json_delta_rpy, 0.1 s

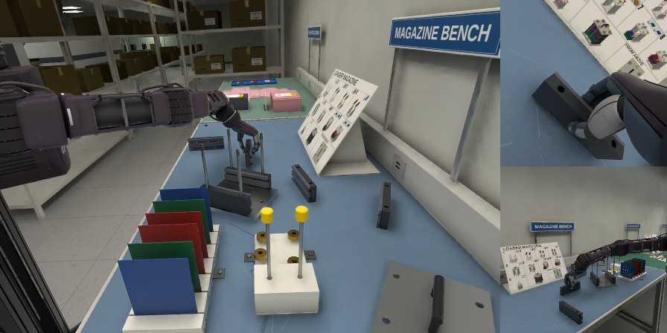R 646 71 42, 0 0 -100, 92 -39 0, 18, tips 13 23 105, 18 54 105, 4 54 105, -11 51 103, -23 50 92. Base. Camera 209 -750 415, 42 80 -43, 87 -49 -6

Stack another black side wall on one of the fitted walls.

{"arm": {"position": {"x": -3.4, "y": -3.9, "z": 21.2}, "rotation": {"roll": 0.0, "pitch": 0.0, "yaw": 1.1}, "grip": 0.04}}
